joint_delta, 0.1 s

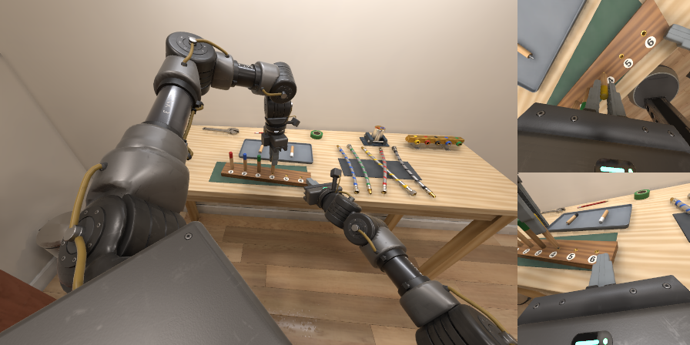R joints 60 -21 -80 49 -10 -14 -122, 593 354 33, 45 83 -33, 88 -47 0, 0. L joints 120 50 -134 87 -71 20 -79, 531 485 85, 0 0 -100, -37 -93 0, 13. Torso joints 649. Camera 104 64 534, 49 58 -65, 76 -64 0

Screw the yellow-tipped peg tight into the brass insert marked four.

R500497499489492501501500 L508494480500514508228495
